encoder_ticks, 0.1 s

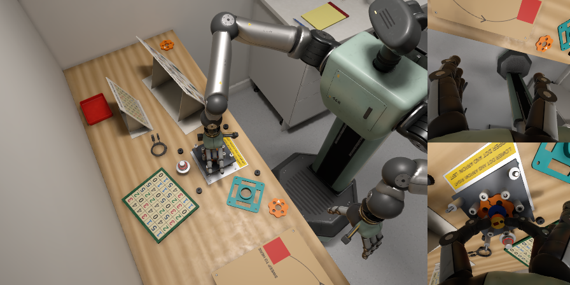R joints 114 42 -123 102 -70 14 89, 537 -267 95, 0 0 -100, 53 85 -1, 20, tips 0 -22 129, 23 104 128, 0 16 130, -23 98 133. L joints 151 47 -132 120 -78 36 -118, 439 282 278, 0 0 -100, 0 -100 0, 126, tips 0 76 145, 23 -74 147, 0 -74 147, -23 -74 147. Torso joints 698. Base. Camera 888 263 1222, -29 -43 -86, -80 61 -4
3347,2523,644,3203,1248,2208,3058,20,0,-22,129,23,104,128,0,16,130,-23,98,133,3762,2585,548,3413,1163,2457,705,126,0,76,145,23,-74,147,0,-74,147,-23,-74,147,698,0,0,2048

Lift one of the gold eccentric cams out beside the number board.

3350,2523,648,3203,1245,2212,3064,5,0,-17,127,23,103,128,0,9,126,-23,101,130,3762,2585,548,3413,1163,2456,705,126,0,76,145,23,-74,147,0,-74,147,-23,-74,147,698,0,0,2048
